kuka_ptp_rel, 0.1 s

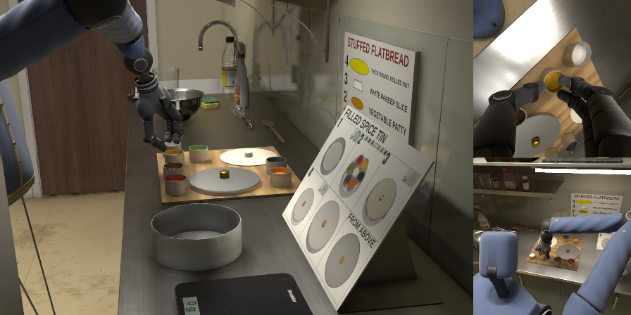R joints 117 12 -98 123 -60 4 142, 558 208 91, 17 32 -93, 42 83 36, 21, tips 0 -23 176, 15 21 178, -15 21 178. Torso joints 582. Base. Camera 983 -1384 560, -13 94 -30, 99 13 -1

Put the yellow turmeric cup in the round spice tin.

PTP_REL {A1 -0.33, A2 0.12, A3 -0.24, A4 0.05, A5 0.06, A6 -0.38, A7 -0.24}
GRIP(21.0)
